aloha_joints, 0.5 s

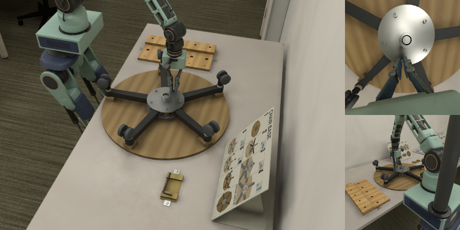R joints 8 45 -12 91 12 46 -123, 555 -157 77, 0 0 -100, -99 -12 0, 7. Torso joints 387. Base. Camera 844 -1361 1116, -17 69 -70, 97 25 1
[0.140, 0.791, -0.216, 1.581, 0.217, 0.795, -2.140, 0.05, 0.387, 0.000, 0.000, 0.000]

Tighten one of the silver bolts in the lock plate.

[0.130, 0.793, -0.230, 1.580, 0.230, 0.798, -2.087, 0.00, 0.387, 0.000, 0.000, 0.000]
